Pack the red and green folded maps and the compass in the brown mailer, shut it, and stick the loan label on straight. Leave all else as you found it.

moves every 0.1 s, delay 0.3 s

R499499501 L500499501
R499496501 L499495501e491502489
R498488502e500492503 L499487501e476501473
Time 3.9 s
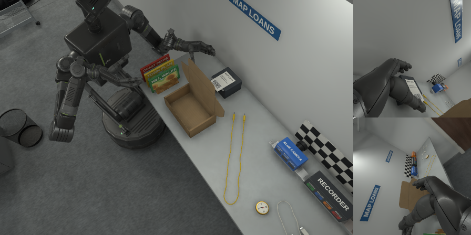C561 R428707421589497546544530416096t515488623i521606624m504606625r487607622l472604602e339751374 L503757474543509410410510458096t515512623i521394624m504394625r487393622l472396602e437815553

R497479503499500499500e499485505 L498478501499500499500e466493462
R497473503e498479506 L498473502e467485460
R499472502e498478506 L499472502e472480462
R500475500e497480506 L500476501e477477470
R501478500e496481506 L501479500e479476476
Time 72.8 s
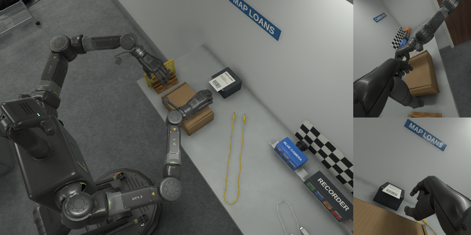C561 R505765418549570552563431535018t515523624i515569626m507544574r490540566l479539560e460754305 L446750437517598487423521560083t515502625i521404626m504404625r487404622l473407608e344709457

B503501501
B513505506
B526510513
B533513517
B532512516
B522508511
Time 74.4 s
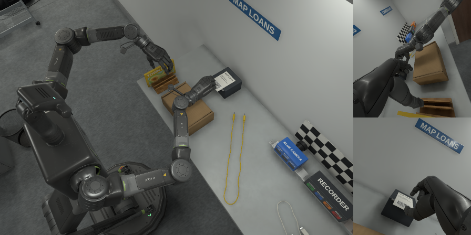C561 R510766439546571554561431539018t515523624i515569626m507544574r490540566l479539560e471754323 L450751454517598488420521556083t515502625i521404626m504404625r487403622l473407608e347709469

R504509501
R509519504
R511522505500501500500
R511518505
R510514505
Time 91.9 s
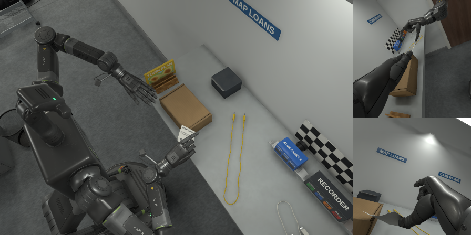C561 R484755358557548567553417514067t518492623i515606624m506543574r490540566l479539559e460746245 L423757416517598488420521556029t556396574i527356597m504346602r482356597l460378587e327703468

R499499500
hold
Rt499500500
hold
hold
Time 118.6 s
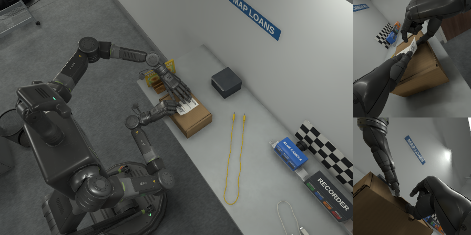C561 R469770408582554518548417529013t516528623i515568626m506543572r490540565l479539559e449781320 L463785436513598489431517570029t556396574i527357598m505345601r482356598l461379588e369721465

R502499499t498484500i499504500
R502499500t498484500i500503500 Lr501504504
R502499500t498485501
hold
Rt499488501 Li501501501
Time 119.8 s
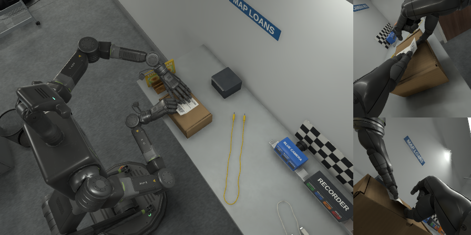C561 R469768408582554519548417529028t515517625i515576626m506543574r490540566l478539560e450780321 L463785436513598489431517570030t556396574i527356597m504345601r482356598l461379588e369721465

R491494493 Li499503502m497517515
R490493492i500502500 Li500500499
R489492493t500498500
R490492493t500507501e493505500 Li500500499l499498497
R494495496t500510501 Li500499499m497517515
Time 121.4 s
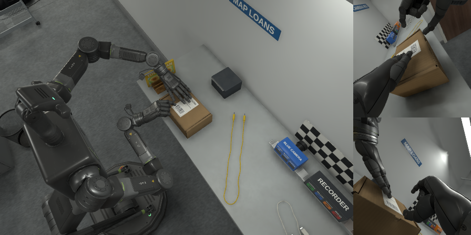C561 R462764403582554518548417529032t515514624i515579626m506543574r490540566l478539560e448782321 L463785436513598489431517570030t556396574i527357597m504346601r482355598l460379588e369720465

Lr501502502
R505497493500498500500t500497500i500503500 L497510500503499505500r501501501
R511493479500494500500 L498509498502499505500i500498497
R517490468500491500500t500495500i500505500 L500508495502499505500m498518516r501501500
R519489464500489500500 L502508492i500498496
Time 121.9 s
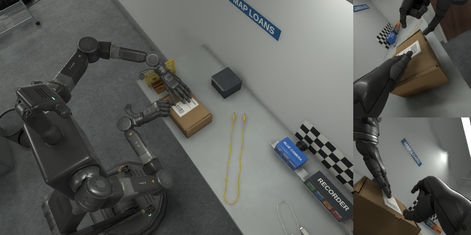C561 R462763402582554519547417530032t515514624i515580626m506543574r490540566l478539560e448782320 L463784436514598488431518570029t556396574i527358599m504347602r482356599l460379588e368721465

R521489464500489500500t500495500i500505500e524484443 L505508489503500504500i500498496r501500499
R522491465500489500500e523478441 L506509487i500496495r500499499
R524492468500489500500t500495500i500504500e519474439 L506510486503500505500i500497496m500515513r499499499
R526493468500489501500t500496500i500504500e514469436 L504510486503500505500i500498497m501514512r499499499
R527494469500489501500t500495500i500505500e509463435 L499510486503501505500i500498497m502514512
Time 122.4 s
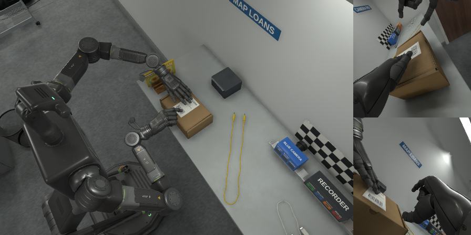C561 R472758386577554534541417538042t515507624i515587626m506543574r490540566l478539560e461776293 L465784433515598487430520569027t556396574i526358599m502349605r484357598l460379587e370721464

R527494470500489500500t500496500i500504500e504457435 L492510486i501498498m503513511
R528494470501489500500t500495500i500505500e498453437 L486510486m503512511r500499500
R528494469501489500500t500496500 L482510486m507513512
R527495469500489500500t500495500i500505500 L481509487i500499498m509513513
R526494470500489500500t500496500 L480509487m511513513
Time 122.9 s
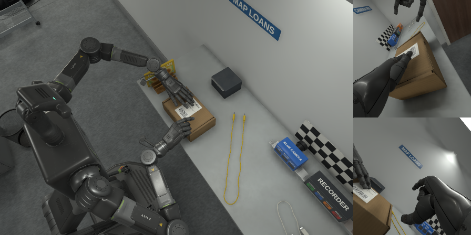C561 R486755371569554548533417545052t515501624i515593626m506543574r490540566l478539560e465756260 L465785427516598487429521568029t556396574i527356597m497348603r483355597l460379587e370720464

R520495477500491500500 L480509489i500501500m512514514
R510498488500495500500 L481509493i500501501m512515515
L483509499m509515515
L485509506m510516515
L486509512m510517516r499501501e494497502
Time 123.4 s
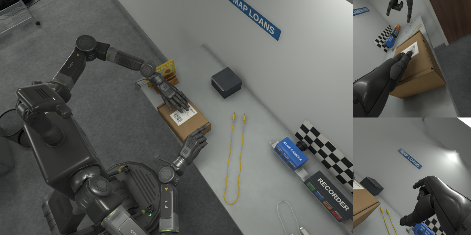C561 R497753359560554559526417550060t515495624i515598626m506543574r490540566l478539560e459737240 L458785422515598487429520568030t556396574i527356596m500345600r483354597l460378587e365718466

L486509514r498502501e494497502
L486509515i499501502m507518517e494498502
L486509515m504519517e493499502
L488509513m503519518
L492509508i499501501m502520518r498500501l500498497
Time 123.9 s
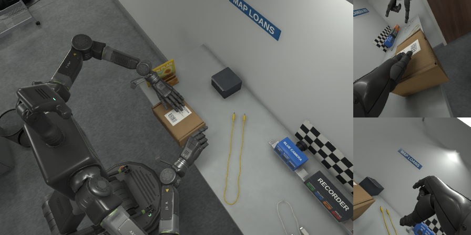C561 R497753359560554559526417550060t515495624i515598626m506543574r490540566l478539560e459737240 L453786426515598487430520569031t556396574i528355596m508344599r483354596l460378587e360718468

L495509505i499502502m502520518
Li499501501m501521519r499502502
Lr500503503
Li499502501m500522519
Lm499522520
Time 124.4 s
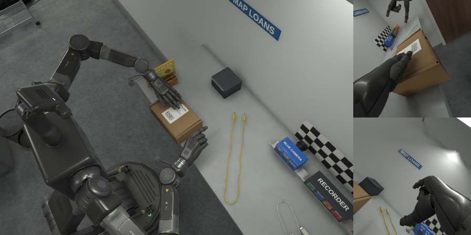C561 R497753359560554559526417550060t515495624i515598626m506543574r490540566l478539560e459737240 L451786428515598487430520569031t556396574i527356596m510345599r481354596l461378587e357719468

R499499502 Li499502502r501503503
R499498503 Li499503503m498522520r501503504
Lm498523520
R499499502 Lm497523520r501503504
Li500503503m496523520
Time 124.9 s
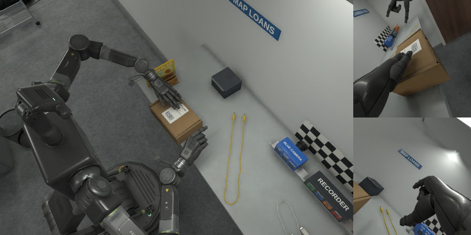C561 R497753359560554559526417550060t515495624i515598626m506543574r490540566l478539560e460737241 L451785428515598487430520569030t556396574i526357597m509345600r481355596l461378587e357719468

Li500502503m496523520
Lm495524520r502503503
L501510506m495524520
L507510509i501501501m494524520
L513510512i501500501
L516510513m493523519
L517510511i500499500m492523518
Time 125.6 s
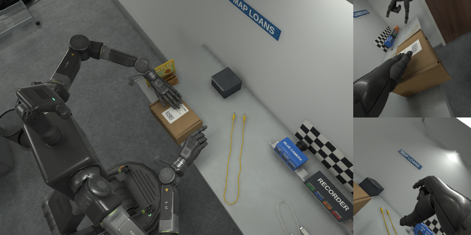C561 R496753359560554559525417550060t515495624i515598626m506543574r490540566l478539560e460737241 L452785429516598486431521570028t556396574i527358598m510347602r483356598l461378587e358720468

L517510511i500499498m492522518
L517510511i500498497m491522518r500501501e522497492
L517511511i500498498e523496491
L517511511i500498497m490521517r499500500
L517510511i500498497m489520516
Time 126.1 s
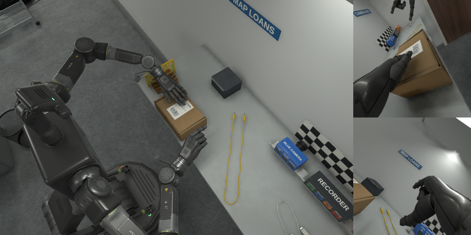C561 R496753360560554559525417550060t515495624i515598626m506543574r490540566l478539560e460737241 L461785434516598486432521570027t556396574i527358599m510349604r483357600l461378587e365722466

L512510509m489520516
Li500500499m488520516r500498499
Li500500501m489520516r500499499
Lm492519516r500499499
Lm495519515r500498498
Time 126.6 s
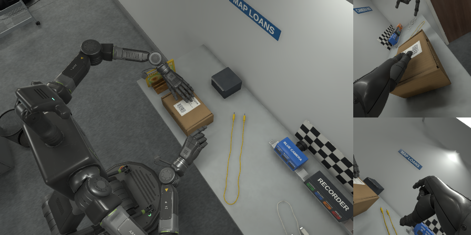C561 R497753360560554559526417550060t515495624i515598626m506543574r490540566l478539560e460737241 L467785437516598486432521570028t556396574i527356596m504349604r482356599l461378587e371724463

L499508502m495518515r500498498
L499499502m496517515
L499492501r500498497
L497490495503499505500r500498497
L495492488503500504500m498514510
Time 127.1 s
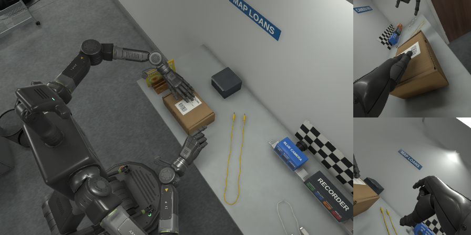C561 R497753360560554559526417550060t515495624i515598626m506543574r490540566l478539560e460737241 L467784437515598487431520570028t556396574i527356597m500350606r482355598l461378586e371723463

L493497482503501504500m500510507r500499498e502487499
L492503480502502503500m502506505r500499499l499499498e505490498
L493510485m504503503
L496516493m505502502
L497520497m507501501
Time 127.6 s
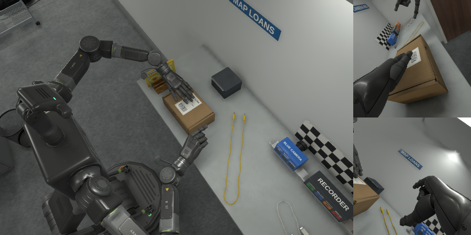C561 R497753360560554559526417550060t515495624i515598626m506543574r490540566l478539560e460737241 L466780431512599489431516570022t556396574i527356597m495361615r482356600l460378586e371717464

L497522498m507501501
Lm507503503r500498497
Lm507504505
L498509497m508506507r500500499
L498505497i500502502m508507508
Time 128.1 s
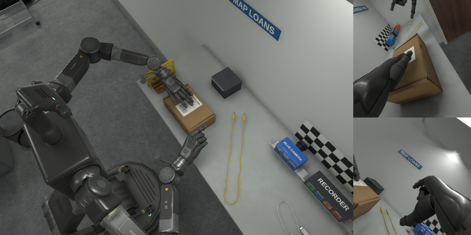C561 R497753360560554559525417550060t515495624i515598626m506543574r490540566l478539560e460737241 L465785430514598488431519570029t556396574i527356597m498346601r482355597l460379588e371721464

L498495497m509508509
L496488497i500502501m510508509
L488487497i500499498m508507507r500499498
L480491498i500498498r500497496e488485505
L475496498m501501500e482489507
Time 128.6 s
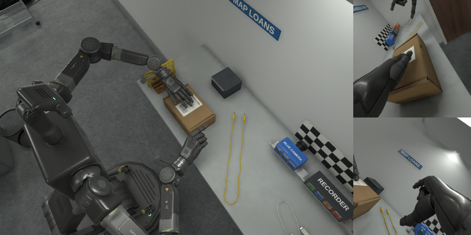C561 R497753360560554559526417550060t515495624i515598626m506543574r490540566l478539560e460737241 L465783429512599488431517571027t556396574i527358599m507349605r482357600l460379588e371719464

L476501498m495495495e484494506
L484508499m494494494
L493512500m495495495
L498515500
L499515500r500500499
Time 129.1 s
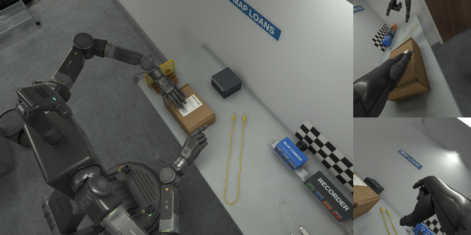C561 R497753360560554559526417550060t515495624i515598626m506543574r490540566l478539560e460737241 L455782428510599490431514571028t556396574i527356597m507349604r483357600l460379587e364715466

L499512500r499500499
Lm499503503r499504504
Lm499503504r499501500
Li500502501m498503504r499504504
Lm498505506r499501500l500498497
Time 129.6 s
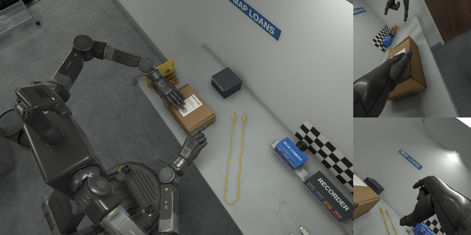C561 R497753360560554559525417550060t515495624i515598626m506543574r490540566l478539560e460737241 L455786428513598488432518571031t556396574i527355595m505344598r483354597l460379587e362719467

Lm498505506r499505503
Li500502502m498505506r499502499
L499507500i500500501m499505507r499503501
Rt500499500i500502500 Li500499500m499506507r499500498
Rt500493499i500507498 L499498500i500501501m499507508r500502502
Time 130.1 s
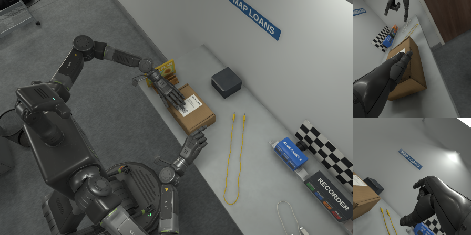C561 R497753360560554559526417550060t515495624i515598626m506543574r490540566l478539560e460737241 L455786428514598488432518571031t556396574i527356595m504344598r482354595l460379587e362719467

Rt500493499i500507498 L498486500i500503504m499507508
L493475499i500503503m499508509r500500501e498476500
L486470499i500500501m500506507r500499501
L477469498m501499499
L469470497m501496496r501501502
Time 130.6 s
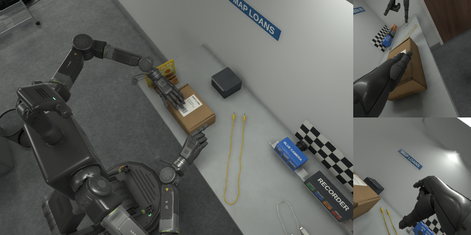C561 R497753360560554559526417550070t515488623i515604624m506543574r490540566l478539560e460737241 L454781428511599489432515571028t556396574i527357598m503349605r482356596l461379587e362715467

L463470497i500499499m501496495
L461471497i500499498
Re500501500 L460471496e461487502
L461472496m500499499
L472479497i500499498
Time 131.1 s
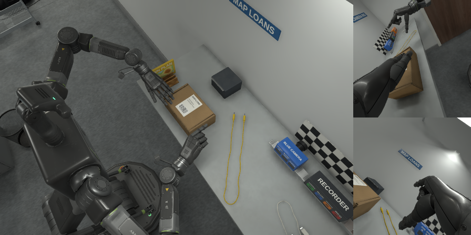C561 R497753360560554559526417550071t515488623i515606624m506543574r490540566l478539560e460737241 L438766426510599490431514571029t556396574i527356597m504347603r483355597l461379587e346706469

L487491499
hold
Li500498497
hold
hold
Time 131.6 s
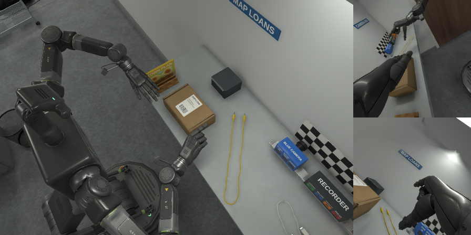C561 R497753360560554559526417550071t515488623i515606624m506543574r490540566l478539560e460737241 L427758425510599490431514571028t556396574i526358600m504346602r483355597l460379587e334704469

hold
R499499499 L499500501
hold
R500499499
hold
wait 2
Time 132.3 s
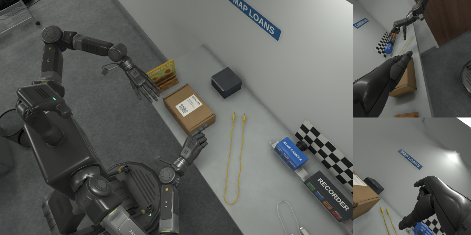C561 R497753360560554559526417550071t515488623i515606624m506543574r490540566l478539560e459737240 L427758425510599490431514571028t556396574i526359600m504346602r483355597l460379587e334704469

hold
hold
hold
hold
hold
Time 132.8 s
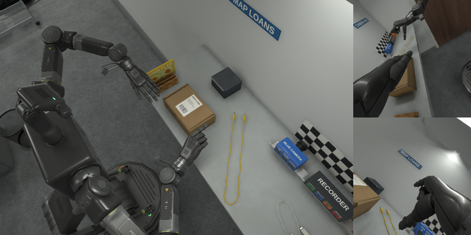C561 R497753359560554559526417550071t515488623i515606624m506543574r490540566l478539560e459737240 L427758425510599490431514571028t556396574i526359600m504346602r483355597l460379587e334704469

hold
hold
hold
hold
hold
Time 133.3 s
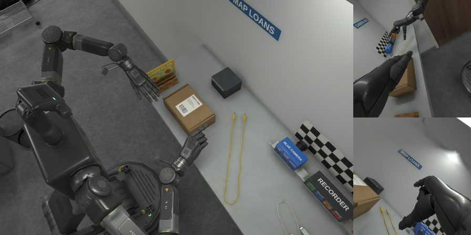C561 R497753359560554559526417550071t515488623i515606624m506543574r490540566l478539560e459737240 L427758425510599490431514571028t556396574i526359600m504346602r483355597l460379587e334704469

done
